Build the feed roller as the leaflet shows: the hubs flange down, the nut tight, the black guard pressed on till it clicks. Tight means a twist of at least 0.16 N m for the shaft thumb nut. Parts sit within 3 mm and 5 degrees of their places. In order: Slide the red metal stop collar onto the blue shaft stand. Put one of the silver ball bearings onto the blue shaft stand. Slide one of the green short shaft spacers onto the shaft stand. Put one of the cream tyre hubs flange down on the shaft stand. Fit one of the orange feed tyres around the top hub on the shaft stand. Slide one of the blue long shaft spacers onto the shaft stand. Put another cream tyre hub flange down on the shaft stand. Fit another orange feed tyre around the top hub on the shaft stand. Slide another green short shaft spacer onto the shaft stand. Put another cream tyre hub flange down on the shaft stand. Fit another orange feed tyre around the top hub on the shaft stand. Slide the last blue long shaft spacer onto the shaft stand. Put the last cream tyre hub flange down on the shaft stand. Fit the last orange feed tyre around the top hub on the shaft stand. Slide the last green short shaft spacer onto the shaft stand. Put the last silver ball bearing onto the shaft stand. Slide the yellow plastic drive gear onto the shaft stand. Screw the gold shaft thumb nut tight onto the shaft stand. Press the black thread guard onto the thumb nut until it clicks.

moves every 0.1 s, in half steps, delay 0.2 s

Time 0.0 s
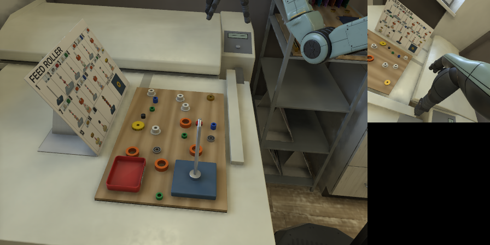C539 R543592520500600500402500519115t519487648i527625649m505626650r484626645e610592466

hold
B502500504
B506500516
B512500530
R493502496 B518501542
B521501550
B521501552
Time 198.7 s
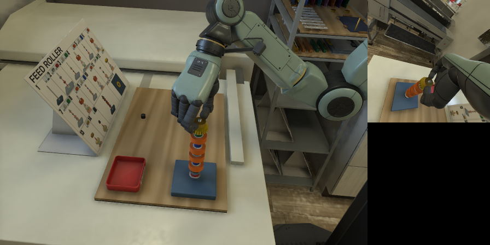C539 R513609387500600500444500417013t522532629i523576631m508552589r487548579e599596403

R502500499500580500500t501505498i501493497m500500496r500500496
R502498499500584502500t501505498i501493498m500500496r500500497
R500498498501582502500m500500496r500500497
R500500498502580500500m500500496r500501497
R500500498502580500500
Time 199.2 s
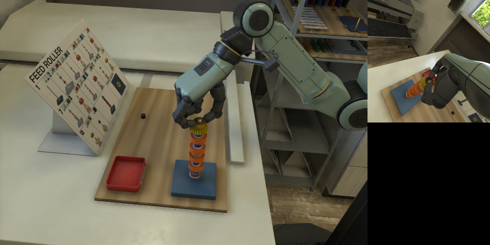C539 R513609388501600499402501479011t522534629i523576631m508552581r487548573e612601397

R501500496502578500500m500500497r500501497
R499500496502580500500
R499500496502582500500m500501498r500501498
R499498496502578500500
R499498496502572499500m500502499r499502499
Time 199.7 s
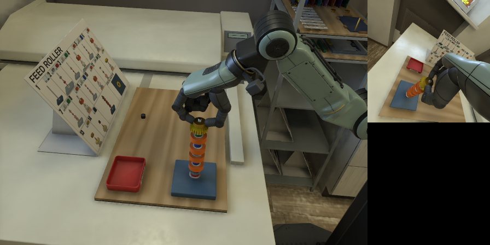C539 R514609388500600499411501546011t521534629i523576631m508552577r487549569e611601391

R497500497502550499500
R497500497502522499500
hold
R496498499500500500500
hold
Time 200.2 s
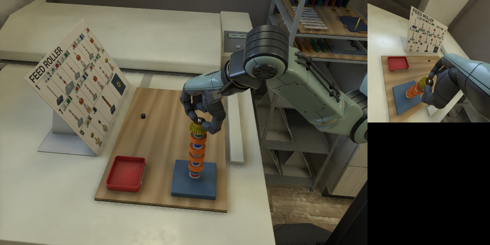C539 R515609388500600500440500580012t521534629i523576631m508554576r486551568e605598387

R498500500
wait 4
R500500500
hold
R498500500
hold
R500500500
hold
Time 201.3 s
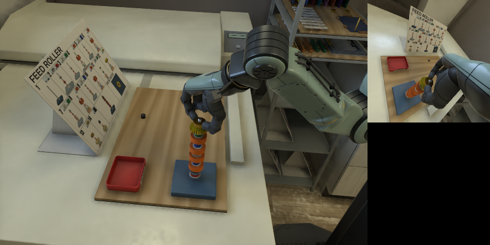C539 R515609388500600500440500580012t522534629i523576631m508554576r486552568e605599387

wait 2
R498500500t501503499i501495498
R495500497500494500500t500501499i500498499
R494500499500468500500t500499500i500501500
R496500499500442500500
R496500501500426500500t500499500
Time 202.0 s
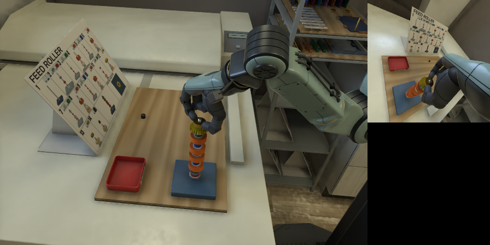C539 R514609388500600500432500573013t521533629i523577631m508554576r486552568e607599388

R498500501498420500500t500499500i500500499
R498500501498418500500t500498500i500502500
R498500501500420502500t500498499
R498500501500420502500
R498500501498420500500t499499499
